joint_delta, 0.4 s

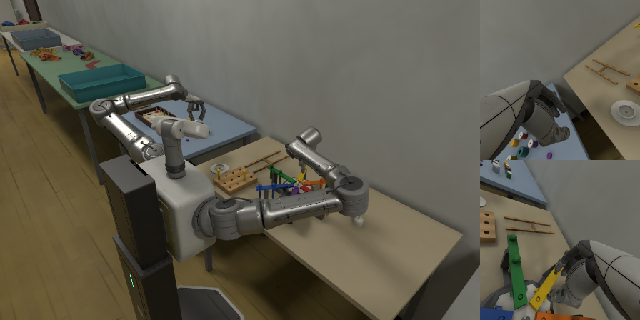R joints 88 59 -73 117 74 -60 43, 644 -72 157, 3 -2 -100, 76 65 0, 34, tips 14 26 134, 25 76 135, 6 76 135, -11 43 71. L joints 103 121 -86 125 98 -64 25, 472 522 247, 0 0 -100, -100 4 0, 28, tips 15 -28 134, 26 -73 136, 7 -73 135, -11 -43 71. Torso joints 563. Base. Camera -362 -841 952, 54 66 -52, 77 -64 -1

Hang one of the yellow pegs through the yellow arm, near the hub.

R522419501558442452635501t500499500i500500500m500500500r500500500 L500500500500500500500501t500500500i500500500m500501500r500500500 B500500500
